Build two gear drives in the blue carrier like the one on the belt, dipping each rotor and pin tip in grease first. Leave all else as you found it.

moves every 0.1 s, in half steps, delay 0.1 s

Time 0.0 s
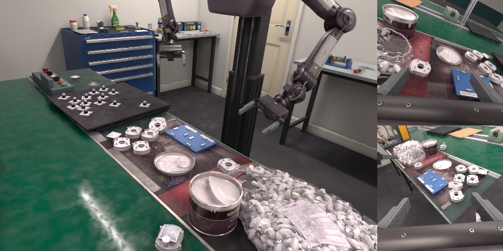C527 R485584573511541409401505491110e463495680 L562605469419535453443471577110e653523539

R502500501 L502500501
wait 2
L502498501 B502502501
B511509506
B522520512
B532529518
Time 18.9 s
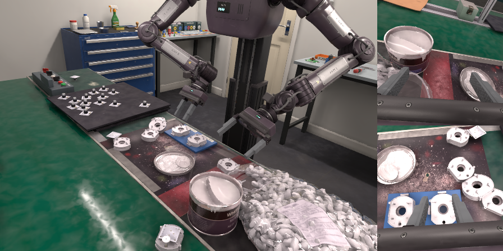C527 R490618506453577457433500574042e457547573 L529604424426551456442487581110e647546491

R406492577499498502500e456466635 L391506476497512482500e405554451
R406494577 L391510476498514485500e398548450
R406494577500498500500 L391514476498514485500e391538452
R406492577500496500500 L395518477498512485500
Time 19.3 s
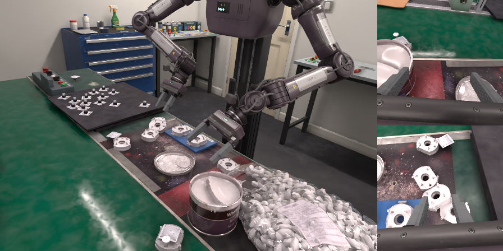C527 R472617521454577456432500573042e449536604 L508607419429558461449495586110e625557480

R405492579 L401518480498512487500
R406494580500498500500 L422516482498510490500
R409494577500498500500 L450510488498506493500
R409494577 L477504496500504497500
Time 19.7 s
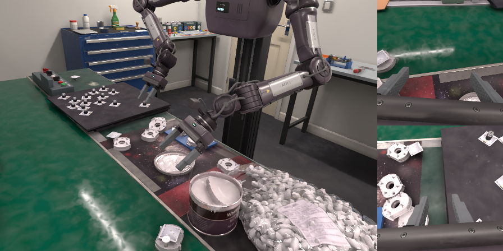C527 R451615537455577455430500571042e448516625 L490611415431564465455500589110e606558474

R409492577500498503500
R411492574 L504498501500500500500
R417492568500498500500
R433494553
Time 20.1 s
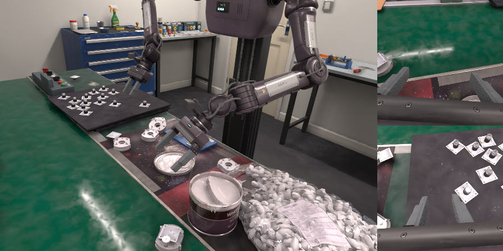C527 R431614554455577454429500570042e452502635 L489611415431564466456500590110e605558473

R453496539500498500500
R476496521
hold
hold
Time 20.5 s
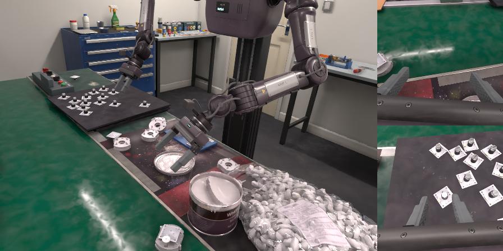C527 R424614559456577454428500570042e453498637 L489611415431564466456500590110e605558473

R503498500
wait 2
R503498500 L504498501
R504498498
hold
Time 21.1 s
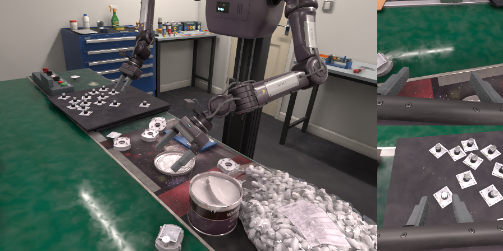C527 R424614559455577454428500570042e453498636 L489611415431564466456500590110e606558473

hold
hold
R491516498500500500492
R478534494
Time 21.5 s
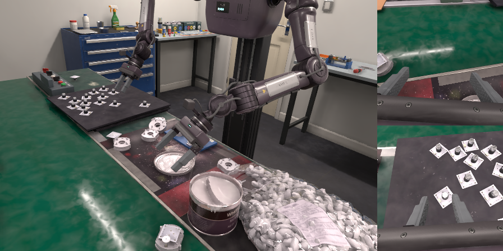C527 R423615559455577454428500570042e453499636 L489611415431564466456500590110e606558473

R477540493
R481538491
R487536491
R492530491
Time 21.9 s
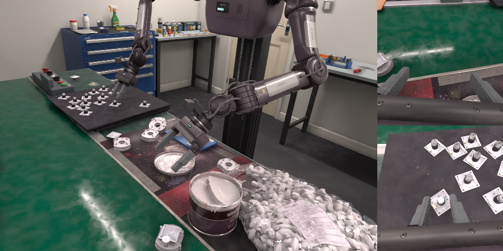C527 R418624557455577454428500570034e450507631 L489611415431564466456500590110e606558473

R498516496
hold
hold
R503498500500498500473
hold
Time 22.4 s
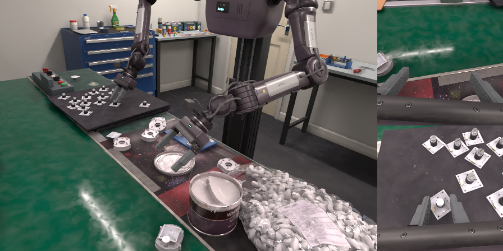C527 R418627556456577454428500570034e450509630 L489611415431564466456500590110e606558473

hold
hold
hold
hold
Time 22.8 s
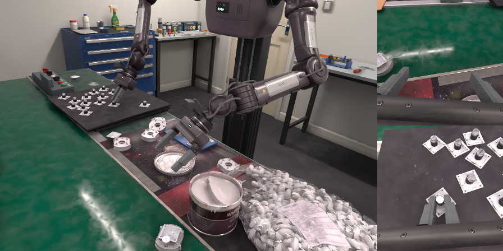C527 R418627556456577454428500569013e450509630 L489611415431564466456500590110e606558473

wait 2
R503472500
R507448495496502499500
R529444473481510488500
R557452447464516477500
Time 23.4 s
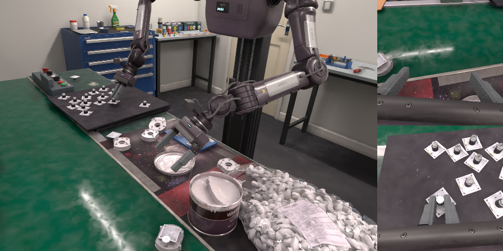C527 R419620555456576452429504570013e451504633 L489611415431564466456500590110e606558473

R577458427452520463500
R587462416444520451500 L505498504500500503460
R591464412447518443500 L506490529499506513460
R594464415450514435500 L510480559502514525460
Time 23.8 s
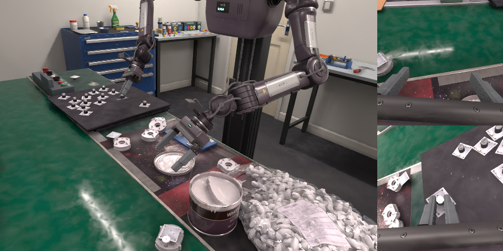C527 R438610536473564428453556568013e451506632 L489611417428561467457499590110e608559474

R592464419457512431500e489522479 L515468593504522541500e564510543
R591464423465508427500 L518460616506528551500
R587464425472504425500 L520458626512530556460
R587468428479500421500 L523456629518534556500
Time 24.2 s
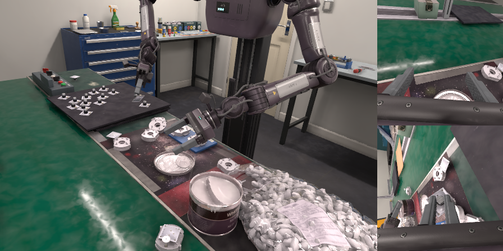C527 R455603520496551414492585552013e448511628 L492604437409538482475485596079e623560484

R583470429486496419500 L524456630523538552500
R582468431495494418500 L524456630529540552500
R582468434503492418500 L525456629533542547500e501506517
R580470440506490420500 L528458623534542543500
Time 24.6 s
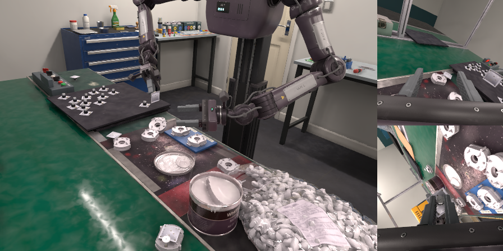C527 R474596504527537411544578545013e446519620 L497595466401501514512463592060e628560489

R565474450510490434500 L526466597528536535500
R549480463511490451500e493524459 L519476570521528524500
R527488481507494474500e494510473 L510486538512516513500
R508496497502498491500 L505494512
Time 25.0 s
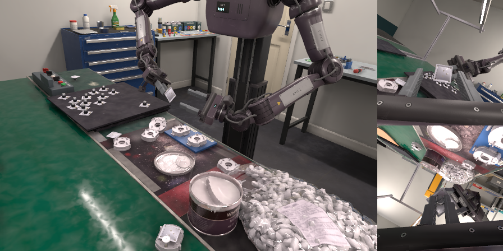C527 R486592494548526416569548554013e445524612 L502588485409475534542453578060e626561489

R503498503
hold
hold
L500500500
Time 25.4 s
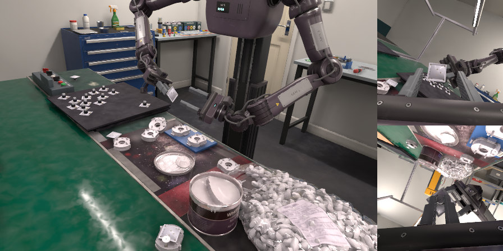C527 R487591494548526416570547555013e445524612 L502588485410474534543453577060e626560489

L497500500
hold
hold
hold
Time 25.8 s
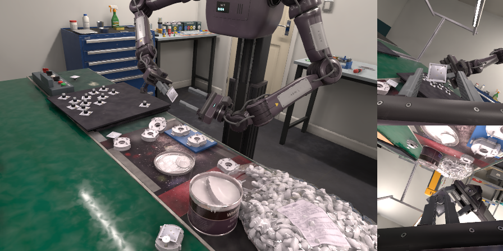C527 R487591494548526416570547554013e445524612 L501588485410474534543453577060e626561489

L485498511499502502500
L469498520497502503500
L462498522497502503500
L465498522
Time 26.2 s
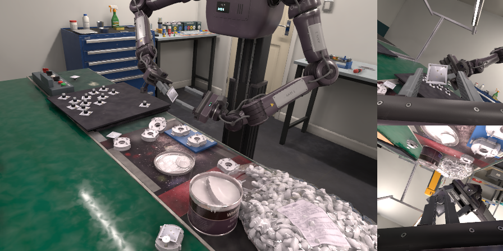C527 R487592494548526416570547554013e445524612 L496588488411473536545455577060e621562489

L469498520
L474498517
L486496509
L497498503
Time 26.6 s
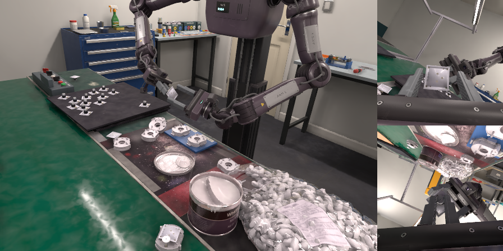C527 R487591494548526416570547554013e445524612 L490588492411473536545455577060e617564489

hold
L503498500500500500473
hold
hold
L503500503
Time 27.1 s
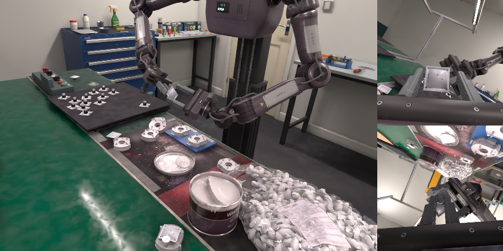C527 R487591494548526416570547554013e445524612 L490588492411473536545455577060e617564489

hold
hold
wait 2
R500500497499502502517
hold
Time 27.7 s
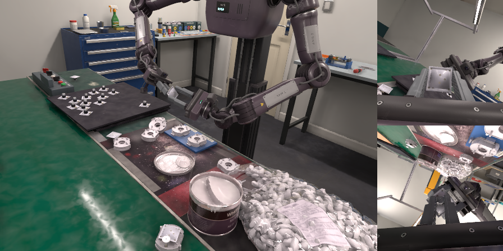C527 R487591495549525417569547555013e445524612 L490588491411473536544455578043e617564489

hold
hold
hold
R501498498
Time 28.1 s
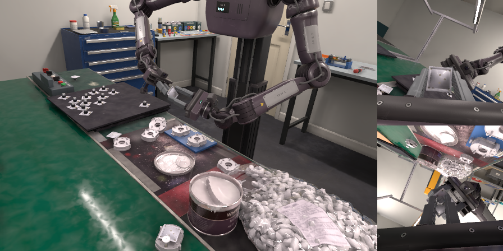C527 R487592494548525416569547554030e445524612 L490588492411473536545455577043e617564489

hold
hold
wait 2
R490492523 L516498482495496496500
R472488544500500506512 L527502463489492491500
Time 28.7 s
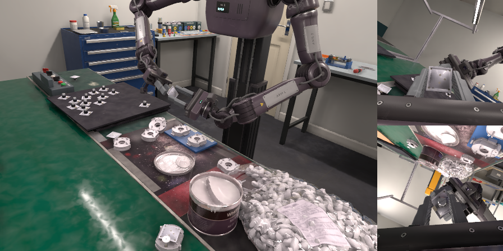C527 R486591496548525416570547554030e445523613 L491588490410474535543455578043e618564489

R448494550495504527500 L526524449480484477500
R428508546488508550500 L517550438469476462500e540484500
R415520540487508569500 L514562432464474456500
R406526532492506578500 L514564430467474453500
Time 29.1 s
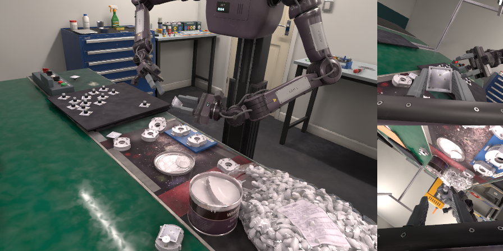C527 R471592506534534412551572547042e446515622 L495597477403504523520465592043e627560488

R403528529497504582500 L515564428470476450500
R401528531503502585500 L518564428471478448500
R402528533510498583500 L521564428475480446500
R399528534517494581500 L522566429481482443500
